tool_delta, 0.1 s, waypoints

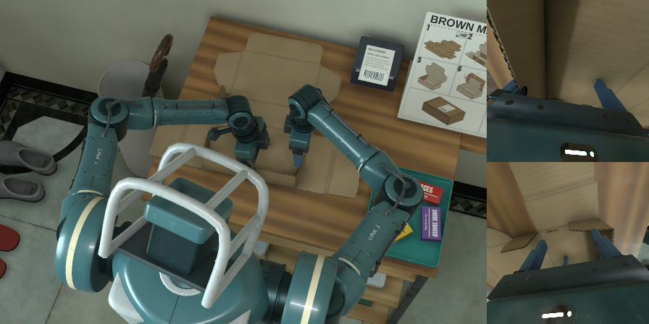R 98 1530 805, 0 100 -1, -25 -1 -97, 85. L -8 1592 800, 23 96 -13, 27 6 96, 109. Base. Camera 1613, -3 89 45, 100 3 0

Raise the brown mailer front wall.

R502490486501499501504 L503501511501500500501 B500500500
